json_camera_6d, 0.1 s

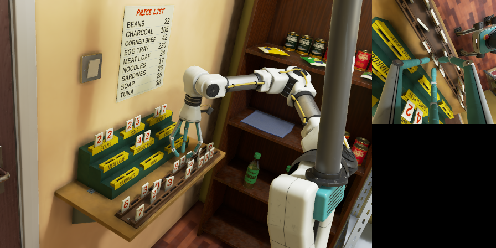R -12 109 1270, -17 89 42, -1 43 -90, 28, tips 0 -20 199, 18 11 199, -18 10 199. Base. Camera 711, 17 -89 -43
{"arm": {"position": [-0.012, 0.109, 1.270], "rotation": [0.986, 0.156, 0.065, -0.008, 0.427, -0.904], "gripper": 0.028, "thumb": [0.000, -0.020, 0.199], "index": [0.018, 0.011, 0.199], "middle": [-0.018, 0.010, 0.199]}, "base": [0.000, 0.000, 0.000]}

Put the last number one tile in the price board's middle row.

{"arm": {"position": [-0.013, 0.115, 1.273], "rotation": [0.986, 0.156, 0.065, -0.008, 0.427, -0.904], "gripper": 0.022, "thumb": [0.000, -0.015, 0.199], "index": [0.014, 0.008, 0.199], "middle": [-0.014, 0.008, 0.199]}, "base": [0.000, 0.000, 0.000]}
